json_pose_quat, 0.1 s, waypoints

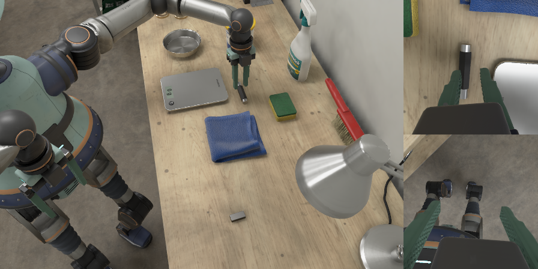R 315 -95 237, 0 0 -100, 0 -100 0, 80. L 383 537 67, 6 -7 -100, -58 -82 3, 24. Camera 786 -198 889, -38 48 -79, 83 56 -6
{"right": {"position": [0.315, -0.095, 0.237], "rotation": [0.000, -1.000, 0.001, -0.001], "gripper": 0.080}, "left": {"position": [0.383, 0.537, 0.067], "rotation": [0.026, 0.952, -0.303, 0.038], "gripper": 0.024}}

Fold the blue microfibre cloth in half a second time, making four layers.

{"right": {"position": [0.315, -0.094, 0.236]}, "left": {"position": [0.392, 0.529, 0.071], "rotation": [0.072, 0.977, -0.182, 0.082]}}
